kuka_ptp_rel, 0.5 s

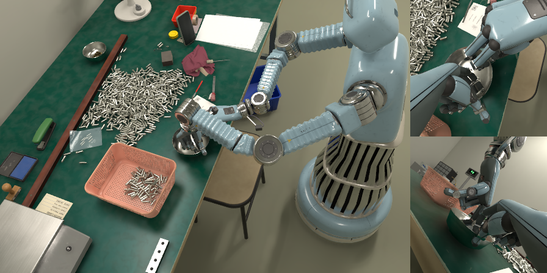R joints 81 17 -81 86 -12 -53 92, 620 251 804, 40 27 -87, 73 48 48, 0, tips 16 77 124, 25 92 125, 7 96 125, -10 64 58, -22 63 51. L joints 69 57 -32 64 70 -99 -23, 607 343 817, -54 40 -74, -59 44 67, 57, tips 16 -53 128, 26 -125 127, 7 -126 127, -9 -63 72, -20 -61 62. Torso joints 253. Camera 213 1018 1996, 28 -51 -81, -93 -35 -10

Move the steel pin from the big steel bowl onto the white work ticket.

R: SET_thumb({thumb_x -0.9, thumb_y -3.6, thumb_z 2.2})
R: SET_index({index_x 0.0, index_y 2.2, index_z 1.6})
R: SET_middle({middle_x 0.7, middle_y 2.6, middle_z 2.2})
L: PTP_REL {A1 2.29, A2 -1.31, A3 -1.22, A4 -2.53, A5 -0.86, A6 -1.26, A7 -0.49}
L: GRIP(57.7)
L: SET_index({index_x 0.0, index_y -1.4, index_z 0.0})
L: SET_middle({middle_x 0.0, middle_y 1.4, middle_z 0.0})
